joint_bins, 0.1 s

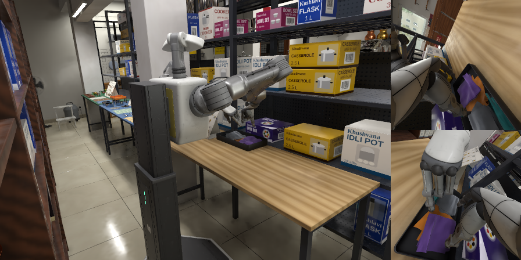R joints 103 22 -106 89 103 -21 -2, 633 164 157, 8 -1 -100, 12 99 0, 65, tips 10 -4 134, 16 107 136, 7 47 80, -11 43 71. L joints 90 80 -120 129 28 -10 15, 561 214 157, 46 2 -89, -3 100 0, 63, tips 10 3 134, 16 -106 136, 6 -47 80, -11 -43 72. Torso joints 734. Base. Camera -492 -1025 597, 49 82 -28, 85 -53 -6

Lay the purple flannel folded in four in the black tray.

129 131 126 132 127 129 131 180 128 128 128 128 128 128 128 128 128 128 128 128 129 128 128 128 129 128 128 179 128 129 128 128 127 128 128 128 128 128 128 128 128 128 128 128
